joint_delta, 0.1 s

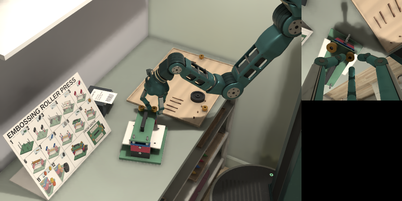R joints -15 27 101 -12 -89 -165, 552 104 145, 0 1 -100, -100 7 0, 35, tips 0 -26 152, 22 13 152, -22 13 152. Torso joints 695. Base. Camera 452 1415 1303, 7 -76 -65, -99 -10 1

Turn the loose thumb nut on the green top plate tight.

R519475543510485482501t500499501i499500500m500500500 B500500500
